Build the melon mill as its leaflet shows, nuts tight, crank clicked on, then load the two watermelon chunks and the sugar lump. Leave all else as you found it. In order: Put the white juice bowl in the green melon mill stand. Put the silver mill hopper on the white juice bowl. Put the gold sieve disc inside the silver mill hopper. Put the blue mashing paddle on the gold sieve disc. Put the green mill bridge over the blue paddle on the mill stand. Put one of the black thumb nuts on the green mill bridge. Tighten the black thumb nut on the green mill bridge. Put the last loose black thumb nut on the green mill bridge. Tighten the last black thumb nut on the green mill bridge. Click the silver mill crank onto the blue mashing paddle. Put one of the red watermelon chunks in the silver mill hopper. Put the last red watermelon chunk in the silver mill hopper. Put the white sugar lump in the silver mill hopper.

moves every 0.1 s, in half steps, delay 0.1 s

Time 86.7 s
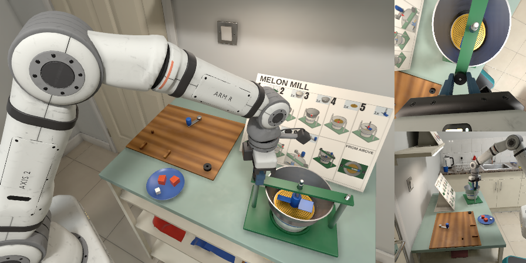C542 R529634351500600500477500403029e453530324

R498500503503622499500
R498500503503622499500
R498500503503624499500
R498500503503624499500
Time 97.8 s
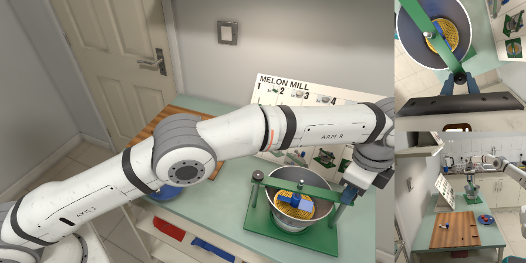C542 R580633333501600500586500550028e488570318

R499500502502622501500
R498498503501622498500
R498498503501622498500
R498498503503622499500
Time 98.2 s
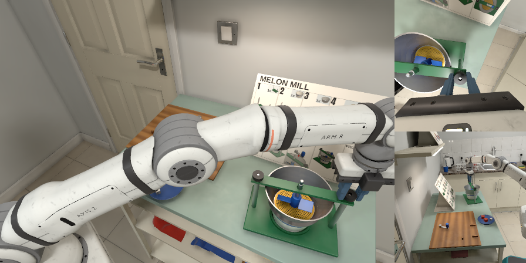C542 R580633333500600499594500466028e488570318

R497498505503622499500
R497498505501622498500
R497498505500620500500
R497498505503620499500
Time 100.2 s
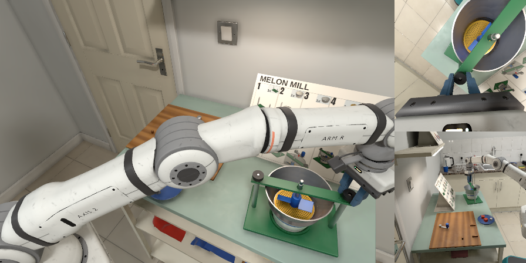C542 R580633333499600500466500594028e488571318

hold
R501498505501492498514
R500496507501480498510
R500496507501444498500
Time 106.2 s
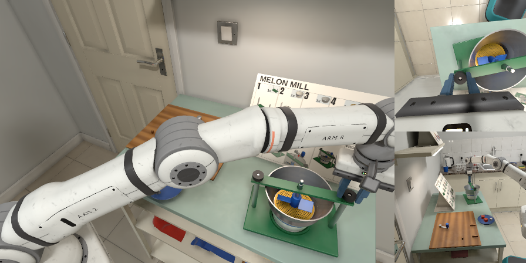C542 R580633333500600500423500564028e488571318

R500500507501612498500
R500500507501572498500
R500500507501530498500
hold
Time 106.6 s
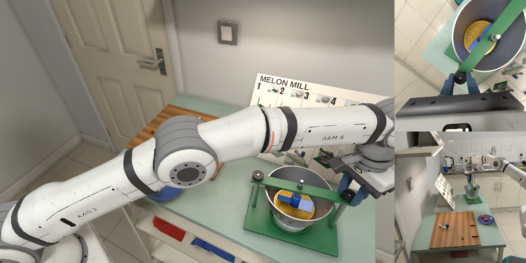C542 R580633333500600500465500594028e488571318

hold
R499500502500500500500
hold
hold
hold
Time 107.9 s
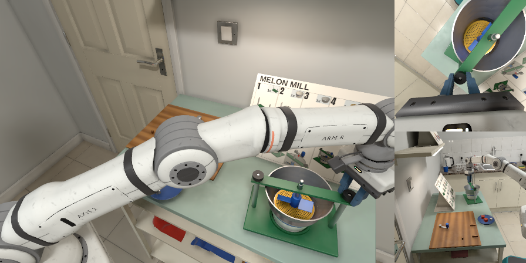C542 R580633333500600500460500592028e488570318

R499500506500408500500
R499500506500386500500
R499500506500382500500
R499500502498382499500
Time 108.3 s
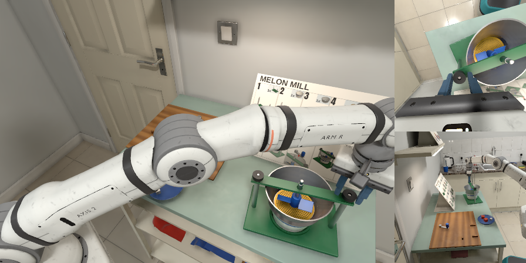C542 R580633334500600500409500542038e488570318

R501500498498382499500
R500498500500382500500
R500498500499384502500
R501500498499384502500
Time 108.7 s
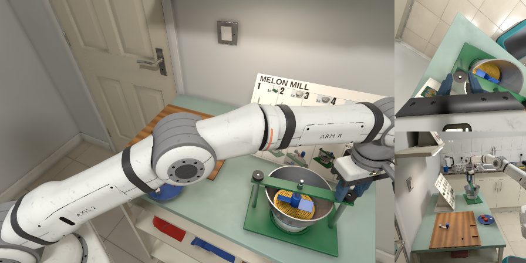C542 R580633334500600500408500461038e488570318

R500500500500384500500
R498500499500384500500
R498498499498382499500
R500500500497382501500
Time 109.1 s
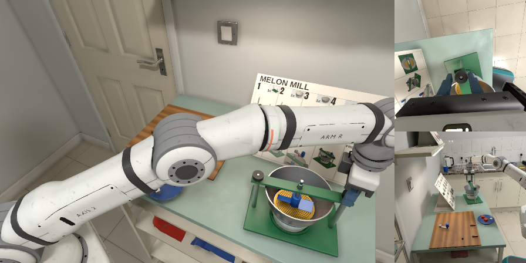C542 R580633333501600500467500405038e488569318

R500500500499384502500
R500500500499384502500
R498498499500384500500
R500498500500382500500
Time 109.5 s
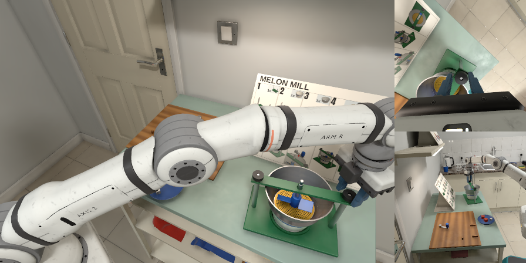C542 R580633334500600500548500412038e488570318

R500500500500382500500
R500502500498384499500
R500500500498384499500
R500498500498384499500
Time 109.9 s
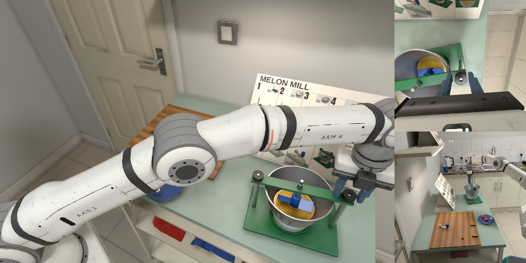C542 R580633334501600500597499477038e488570318

R500498500499384502500
R498500499499384502500
R500500500500382500500
R500500500500382500500
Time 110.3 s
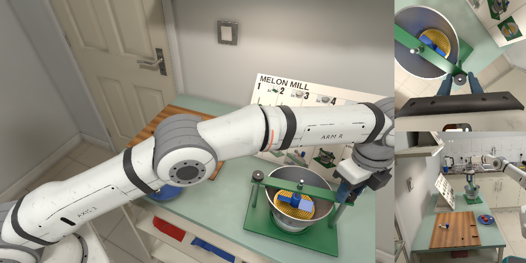C542 R580633334500600500582500557038e488570318

R500498500498384499500
R500500500498384499500
R500498500500392500462
R498500499500434500500
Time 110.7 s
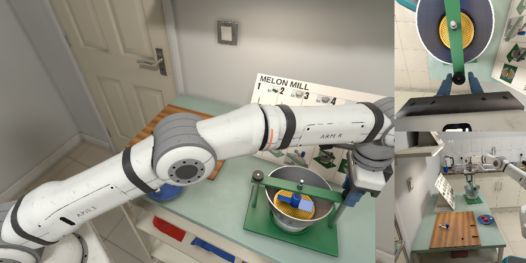C542 R580633334500600500515500599036e488570318

R500500500500490500500
R499500506500550500500
R499500506502594501500
R499500506503614499500
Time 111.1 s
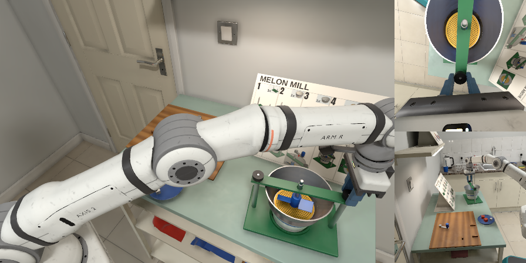C542 R580633333500600500537500593028e488570318

R499500506501618498500
R499500506503620499500
R499500506503620499500
R500500504503620499500
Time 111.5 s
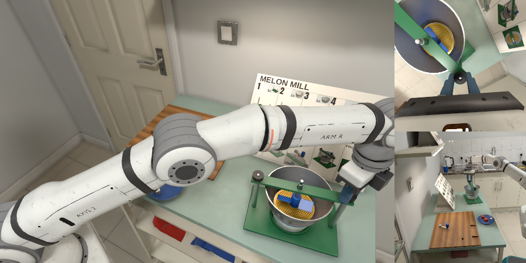C542 R580633333500600499594500535028e488570318

R500500504503620499500
R500500504503620499500
R500500504503620499500
R499500506501620498500
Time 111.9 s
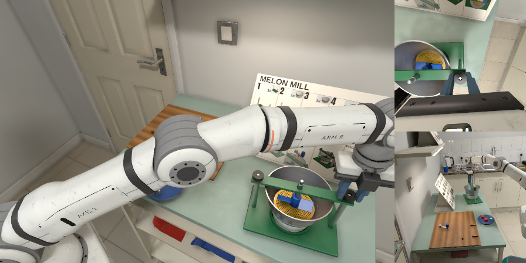C542 R580633333500600500588500453028e488571318

R499500506501620498500
R499500506501618498500
R499500506501618498500
R499500506501620498500
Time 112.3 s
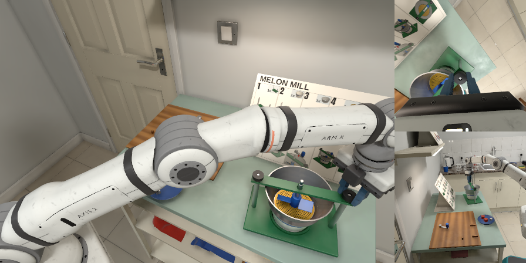C542 R580633333500600500525500403028e488571318

R499500506501620498500
R499500506501620498500
R499500506501620498500
R499500506503620499500
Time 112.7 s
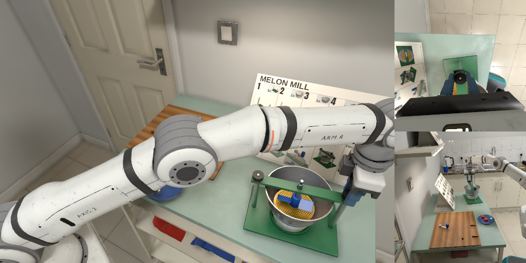C542 R580633333500600499444499417028e488570318

R499500506503620499500
R499500506503620499500
R499500506503618499500
R499500506501618498500
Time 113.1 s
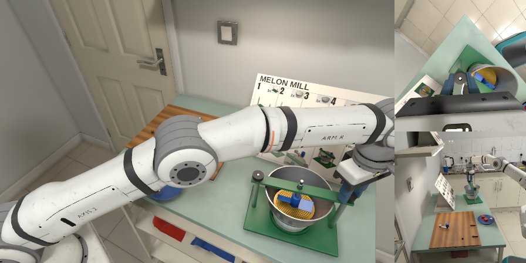C542 R580633333500600499401499486028e488571318

R499500506502620497500
R499500506502620497500
R499500506501620498500
R499500506501620498500
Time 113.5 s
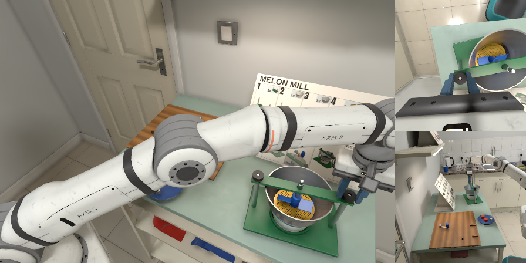C542 R580634333500600499423500564028e488570318

R499500506501612498500
R499500506501572498500
R499500506501530498500
hold
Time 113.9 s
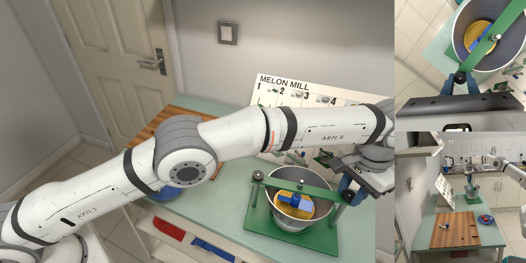C542 R580634333500600500465500594028e488570318

hold
R499500502500500500500
hold
hold
hold
R500500500500500500500
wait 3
R500500500500500500514
R499500502500496500510
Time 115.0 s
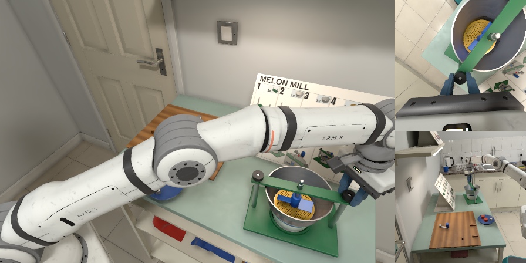C542 R580634333500600500465500594028e488570318

R500500504501482498500
R500500504501446498500
R499498502500408500500
R500498500499388502500
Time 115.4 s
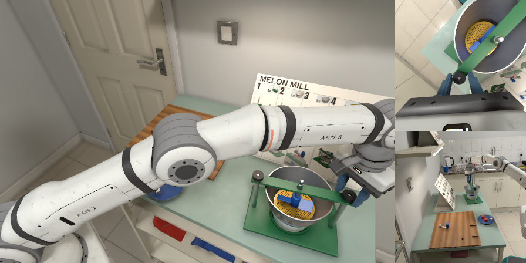C542 R580634333501600500442500582038e488570318

R500500500499384502500
R498500499500384500500
R498500499500382500500
R498498499498382499500
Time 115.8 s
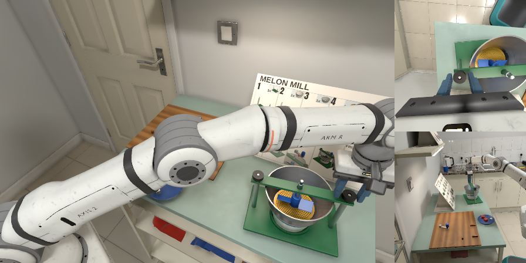C542 R580634333500600500401500512038e488570318

R500500500498384499500
R500498500500384500500
R500498500499384502500
R500500500499384502500
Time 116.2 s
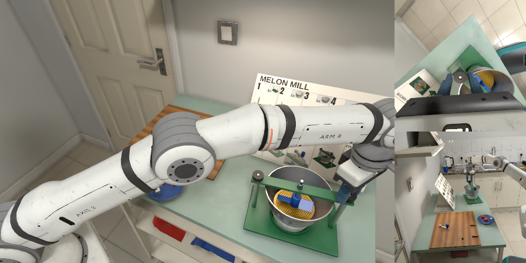C542 R580634333501600500424501435038e488570318

R500500500500382500500
R500500500500382500500
R498500499498384499500
R500500500497384501500
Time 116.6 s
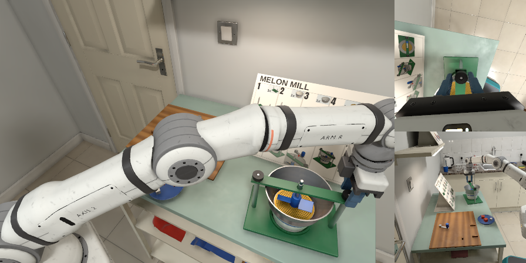C542 R580634333500600500498500400038e488570318

R500498500497384501500
R500500500500382500500
R498500499500382500500
R498498499500384500500
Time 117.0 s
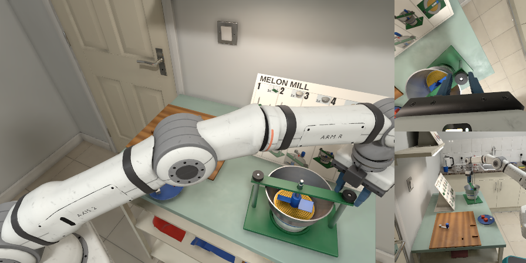C542 R580634334500600500573500432038e488570318

R500498500497384501500
R500500500497384501500
R500500500500382500500
R500500500500382500500
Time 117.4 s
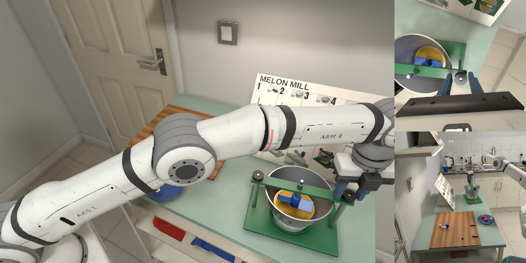C542 R580634334500600500600500508038e488570318

R500500500500384500500
R500500500498384499500
R500500500500384500500
R498498499500384500500
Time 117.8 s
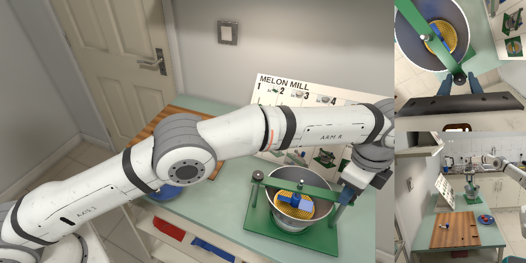C542 R580634333501600500561500579038e488570318

R500498500500392500462
R500498500498434499500
R500500500500490500500
R501500503500550500500
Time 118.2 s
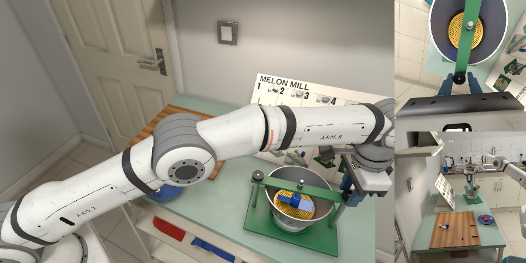C542 R580634333501600500506500600029e488570318

R500500504500594500500
R500500504503614499500
R500500504503618499500
R500500504501620498500
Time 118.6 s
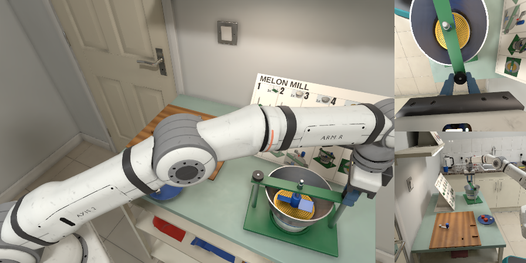C542 R580634333500600500564500577028e488570318

R500500504501620498500
R500500504503620499500
R498500503503620499500
R498500503503620499500
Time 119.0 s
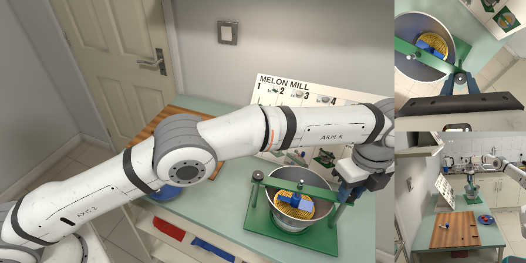C542 R580634333500600500600500504028e488570318

R498500503501620498500
R498500503501620498500
R498500503501620498500
R498500503501620498500
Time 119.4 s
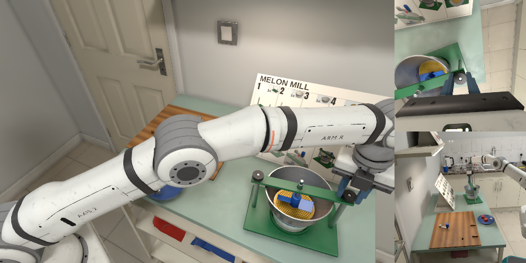C542 R580634333500600500570500428028e488570318

R498500503501620498500
R497500505501618498500
R497500505501618498500
R497500505503620499500
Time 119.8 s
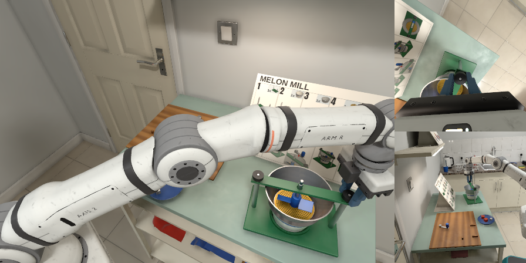C542 R580634333501600500494500400028e488570318

R497500505502620501500
R497500505503620499500
R497500505503620499500
R497500505503620499500
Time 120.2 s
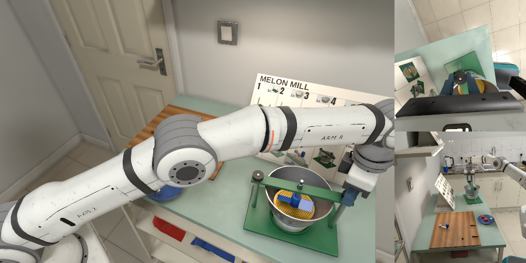C542 R580634333501600499421500438028e488570318

R499500506503620499500
R499500506503620499500
R499500506504618498500
R499500506504618498500
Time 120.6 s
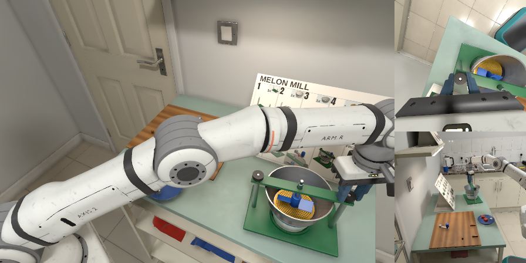C542 R580634333500600499402500517028e488570318

R499500506501620498500
R499500506501620498500
R499500506501612498500
R499500506501574498500
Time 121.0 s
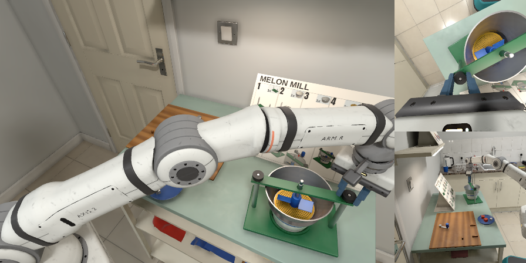C542 R580634333500600500446500584028e488570318

hold
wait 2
R499500502500500500500
hold
hold
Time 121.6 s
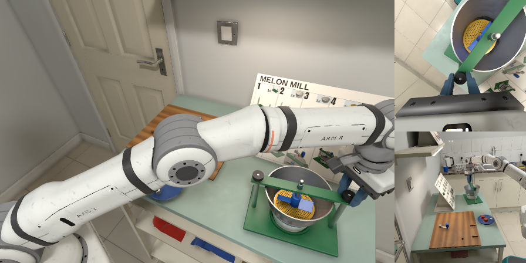C542 R580634333500600500466500594028e488570318

hold
R501500503500496500514
R500500504500482500510
R500500504500442500500
R500500504500404500500
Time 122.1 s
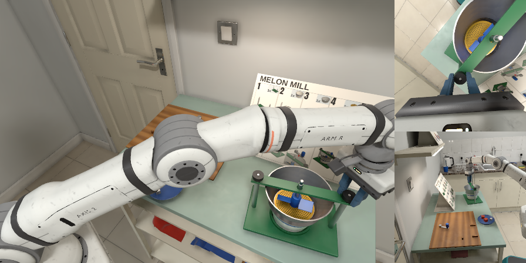C542 R580634333500600500449500586037e488570318

R499500502500382500500
R500500500500378500500
R500500500500378500500
R500500500498378499500
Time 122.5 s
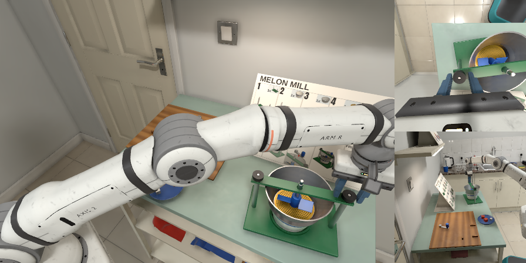C542 R580634334500600500402500518038e488570318

R498498499498376499500
R498498499499376502500
R500498500499378502500
R501500498500378500500
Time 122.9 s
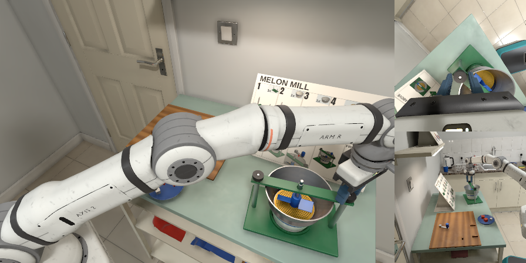C542 R580634333500600500423500436038e488570318

R500500500500378500500
R498500499498378499500
R500500500497376501500
R500498500499376502500
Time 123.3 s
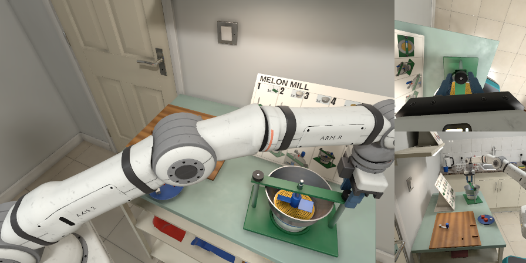C542 R580634333501600500500500400038e488569318

R500500500499378502500
R500500500500386500462
R498500499500432500500
R498498499500488500500
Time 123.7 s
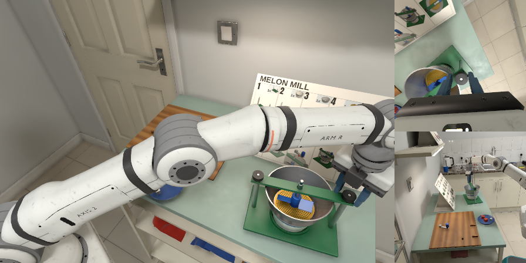C542 R580634333500600500567500426032e488570318

R499500502500552500500
R498500503500598500500
R498500503500620500500
R497500505500626500500
